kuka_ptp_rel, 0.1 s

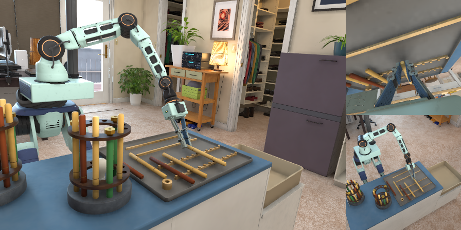R joints -75 65 -37 95 15 8 50, 535 379 745, 57 -2 -82, 3 100 0, 15. Torso joints 326. Base. Camera 1232 -363 1131, -71 66 -25, 67 74 7

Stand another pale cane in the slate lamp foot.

PTP_REL {A1 -0.71, A2 -2.92, A3 -1.01, A4 1.17, A5 -0.63, A6 1.56, A7 -0.75}
GRIP(0.0)
